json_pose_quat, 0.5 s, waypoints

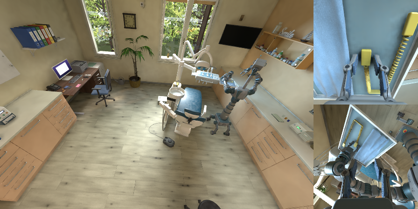R 443 -156 1347, 23 33 -92, -90 -28 -32, 45. L 571 -4 1099, 1 0 -100, 96 -29 1, 38. Base. Camera -1901 1665 2419, 74 -1 -68, 5 -100 6
{"right": {"position": [0.443, -0.156, 1.347], "rotation": [0.203, -0.800, 0.564, 0.001], "gripper": 0.045}, "left": {"position": [0.571, -0.004, 1.099], "rotation": [0.005, 0.804, 0.595, 0.003], "gripper": 0.038}, "base": [0.000, 0.000, 0.000]}

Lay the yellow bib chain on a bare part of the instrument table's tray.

{"right": {"rotation": [0.202, -0.800, 0.564, 0.001]}, "left": {"position": [0.565, 0.003, 1.172]}}
